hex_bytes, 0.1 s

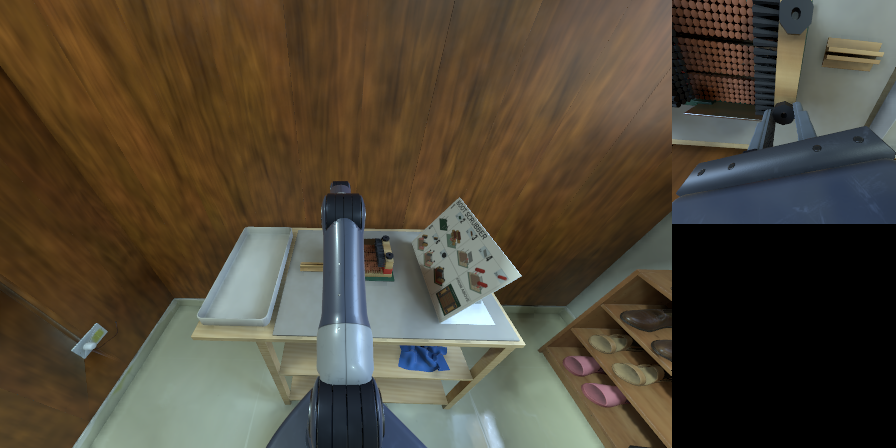R 17 636 740, 0 100 1, -94 1 -35, 29. Base. Camera 1566, 0 61 79, 100 0 0

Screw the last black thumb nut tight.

8008008008067FDAAAFF5800800800
